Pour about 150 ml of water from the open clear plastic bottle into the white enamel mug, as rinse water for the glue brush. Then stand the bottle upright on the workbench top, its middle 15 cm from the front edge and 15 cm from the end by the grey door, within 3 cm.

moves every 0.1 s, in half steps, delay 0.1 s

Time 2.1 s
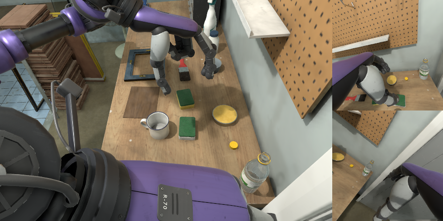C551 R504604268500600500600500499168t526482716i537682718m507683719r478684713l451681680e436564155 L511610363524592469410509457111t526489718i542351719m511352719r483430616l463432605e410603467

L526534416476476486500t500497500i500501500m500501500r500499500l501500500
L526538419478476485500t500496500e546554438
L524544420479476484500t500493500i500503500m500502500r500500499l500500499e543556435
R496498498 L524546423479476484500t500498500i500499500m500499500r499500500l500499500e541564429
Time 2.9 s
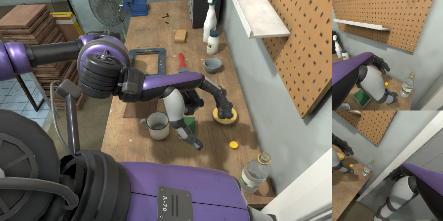C551 R504604268500600500600500499168t526482716i537682718m507683719r478684713l451681680e435564155 L524627332555571457434507426105t526483718i542353719m511353719r483430615l462432605e425623444

L524568453481476482500l501500500e510576431
L523566463482478484500e502570438
L517558474486480485500e499560449
L512546483489484488500
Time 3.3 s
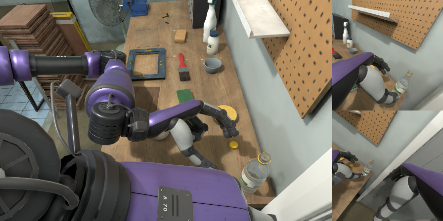C551 R503604268500600500600500499168t526482716i537682718m507683719r478684713l451681680e436564155 L531642322573556460450503413105t526483718i542353719m511353719r483430615l463432605e427641428

L510536488492490491500
L507528490493492496500
L503520494496494498500
L501508499499498499500
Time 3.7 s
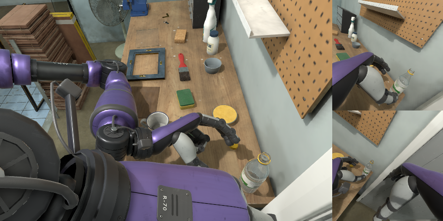C551 R503604268500600500600500499168t526482716i537682718m507683719r478684713l451681680e436564155 L534648320578550463457500410105t526483718i542353719m511353719r483430615l463432605e426647423

hold
hold
hold
hold
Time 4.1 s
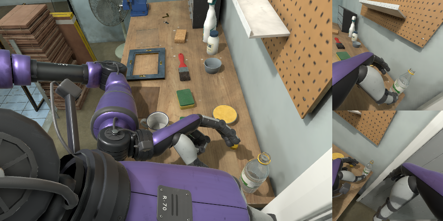C551 R503604268500600500600500499168t526482716i537682718m507683719r478684713l451681680e436564155 L534648320578550462457500410105t526483718i542353719m511353719r483430615l463432605e426648423

L497498500
L494496500
hold
hold
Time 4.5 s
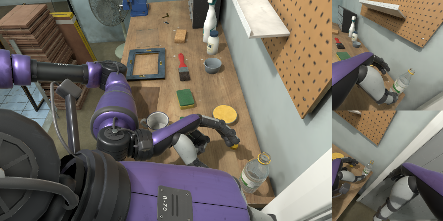C551 R503604268500600500600500499168t526482716i537682718m507683719r478684713l451681680e436564155 L533648320578550462457500410105t526483718i542353719m511353719r483430615l463432605e426648423

hold
L506502495t500495500i500505500m500505500
L513508491e506500486
L526516484i500505500m500505500e509500478
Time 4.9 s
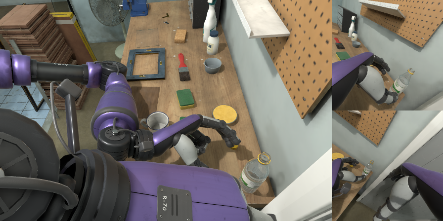C551 R503604268500600500600500499168t526482716i537682718m507683719r478684713l451681680e436564155 L535648319578550462456500410100t527481718i542355719m511355719r483430615l463432605e426648422

L538522479t500496500i500505500m500505500e510504469
L543524476t500496500i500505500m500505500e508508465
L543524479i500505500m500505500e510506466
L537520482t500496500i500505500m500505500e510506469
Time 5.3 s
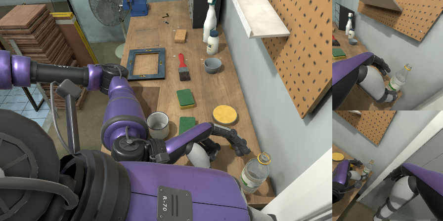C551 R503604268500600500600500499168t526482716i537682718m507683719r478684713l451681680e435564155 L545655314578550463457500410087t527476718i542362719m511362719r483430615l463432605e429648416

L532516484t500496500i500505500m500505500e508506471
L523512487t500496500i500505500m500505500e507504475
L517508489t499496500i500505500m500505500e505502479
L513506493t499496500i500505500m500505500
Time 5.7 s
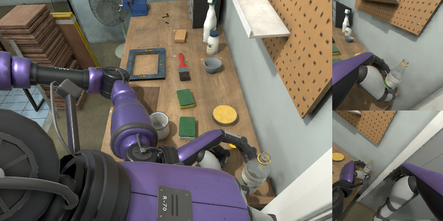C551 R503604268500600500600500499168t526482716i537682718m507683719r478684713l451681680e435564155 L551658311578550463457500410078t527472718i542368719m511368719r483430615l463432605e430648413

L510502496t500496500i500505500m500505500
L503500497t500495500i500505500m500505500
Lt500495500i500505500m501505500
Lt500495500i500505500m501505500
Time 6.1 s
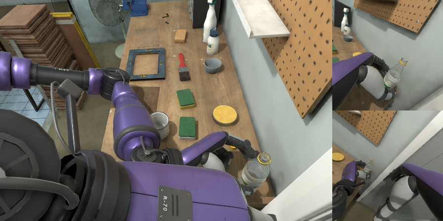C551 R503604268500600500600500499168t526482716i537682718m507683719r478684713l451681680e436564155 L553659310578550462457500410064t526466718i542375719m511375719r483430615l463432605e430648411

Lt500495500i500505500m500505500
Lt500495500i500501500m500499500
Lt500499500m500501500
Lt501488498i499506499m500506498r500500497l500500497
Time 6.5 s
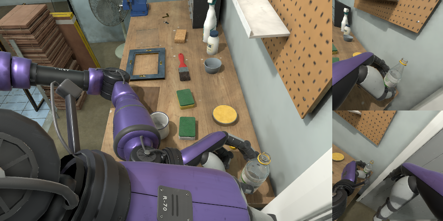C551 R504604268500600500600500499168t526482716i537682718m507683719r478684713l451681680e436564155 L553659310578550462457500410059t526462718i542377720m511376720r483430615l463432605e430648411

Lt502476495i498513497m499513496r500500495l501500495
Lt502468492i498517496m499517494r500500495
Lr500500495l501499496
Lt502468492i498517496m500517495r500499495l501499496
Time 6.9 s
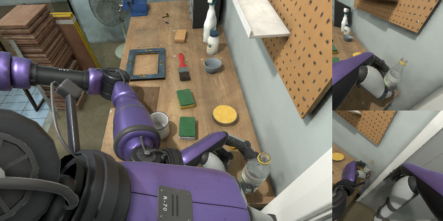C551 R504604268500600500600500499168t526482716i537682718m507683719r478684713l451681680e436564155 L553659310578550462456500410053t526459717i541379719m511379719r483430610l463431599e430648411

Lr500499495l501499496
Lr499499495l501499496
Lm499516495r499499495l500499496
L497496500
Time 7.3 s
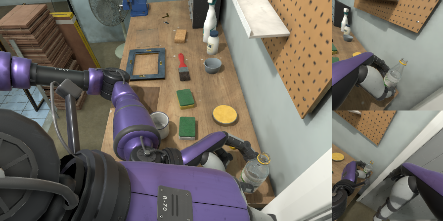C551 R503604268500600500600500499168t526482716i537682718m507683719r478684713l451681680e436564155 L553659310578550462457500410053t526459717i541380719m511380719r483429604l463430594e430648411

L496488501r500499496l500499496
L493478507501502501500
L484464518501508504500r500498497l500498497
L475458532504514507500e497472549
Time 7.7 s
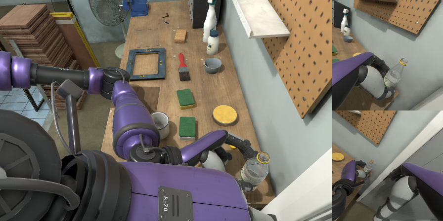C551 R504604267500600500600500499168t526482716i537682718m507683719r478684713l451681680e435564155 L551656311576552461454500411053t525459717i541381719m511380719r483428599l462428590e430647414

L463456551508518512500t504468492r499497499e487464577
L454460565509524516500e477460595
L448466576511526517500e466458608
L445470581514528517500e459458606
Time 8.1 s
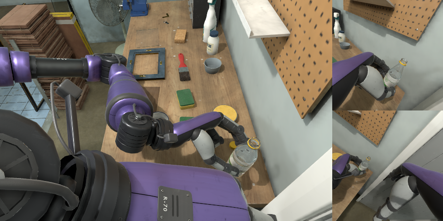C551 R504604268500600500600500499168t526482716i537682718m507683719r478684713l451681680e435564155 L543650322566560455443500418053t525459717i541381719m511380719r482426598l461427589e427641428

L442474581515528519500e455454602
L443478583516526518500e453452596
L442480584516524515500e449452589
L442482584516524515500e446452583
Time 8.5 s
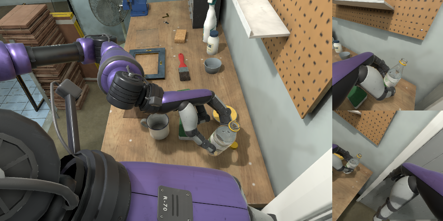C551 R504604268500600500600500499168t526482716i537682718m507683719r478684713l451681680e436564155 L530647339549573451428501430053t525459717i541381719m511380719r482426598l461427589e417631451

L445484584518526516500e445452576
L445486584518526516500e444456569
L446486583518524513500e442456564
L445488584519524512500
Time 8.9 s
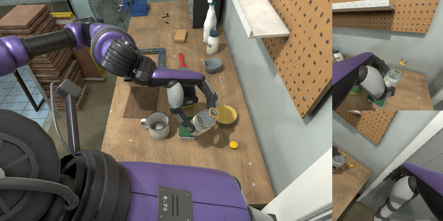C551 R504604268500600500600500499168t526482716i537682718m507683719r478684713l451681680e435564155 L518646357532583454417501445053t526459717i541381719m511380719r482426598l461427589e404620470

L445490584519526512500
L447490584521526511500
L449492580521526511500
L451492576522526509500
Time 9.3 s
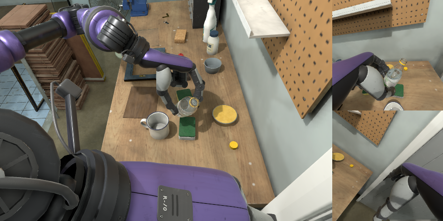C551 R503604268500600500600500499168t526482716i537682718m507683719r478684713l451681680e436564155 L504646377515592465406502465053t526459717i541381719m511380719r482426598l461427589e385609485

L454494570522526509500
L458496566522526506500
L462498559521526505500e478480512
L464498552523526504500
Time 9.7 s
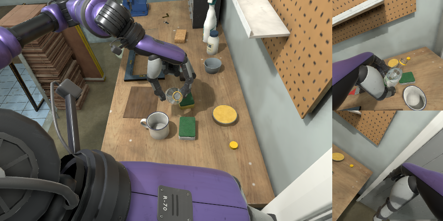C551 R504604268500600500600500499168t526482716i537682718m507683719r478684713l451681680e436565155 L495646392505598479401502485053t526459717i541381719m511380719r482426598l461427589e374603492

L469500543523526504500
L473500536521526502500
L479504525520526501500
L484504518518524499500
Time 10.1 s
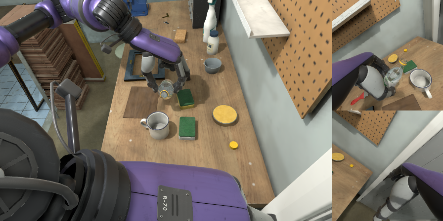C551 R503604268500600500600500499168t526482716i537682718m507683719r478684713l451681680e436565155 L489648401502600495400502506053t526459717i541380719m511380719r482426598l461427589e368600494

L487502507514518501500
L491500503510512499500
L494500500507510499500
L496500498506510500500
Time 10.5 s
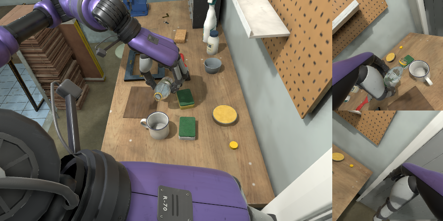C551 R503604268500600500600500499168t526482716i537682718m507683719r478684713l451681680e436565155 L488649403503600504402502518053t526459718i541380719m511380719r482426598l461427589e368600494

L496498498
hold
hold
hold
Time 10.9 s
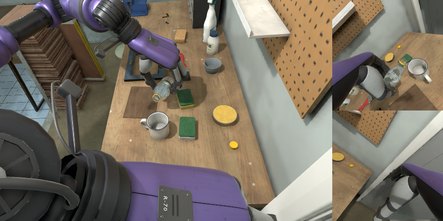C551 R503604268500600500600500499168t526482716i537682718m507683719r478684713l451681680e436565155 L487649402502600505402501521053t526459718i541380719m511380719r482426598l461427589e368600494

L496498498506500497500
L497500497510500496500
L496502493513500496500
L497502494516500496500
